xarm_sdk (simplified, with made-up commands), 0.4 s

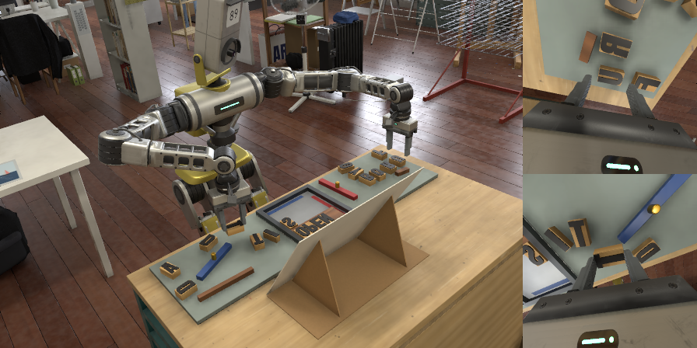R 413 -224 84, -1 -1 -100, -22 -97 1, 50. L 457 450 74, 0 -1 -100, -100 -3 0, 64. Base. Camera 1405 -774 904, -71 48 -51, 60 79 -10
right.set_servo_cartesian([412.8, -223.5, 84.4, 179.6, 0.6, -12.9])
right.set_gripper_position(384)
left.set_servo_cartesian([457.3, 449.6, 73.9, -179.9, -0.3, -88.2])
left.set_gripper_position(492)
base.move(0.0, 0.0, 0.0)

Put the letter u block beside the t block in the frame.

right.set_servo_cartesian([445.0, -117.1, 84.3, 179.6, 0.1, -56.3])
right.set_gripper_position(323)
left.set_servo_cartesian([457.3, 449.9, 73.7, -179.9, -0.3, -88.2])
base.move(0.2, 0.0, 0.0)
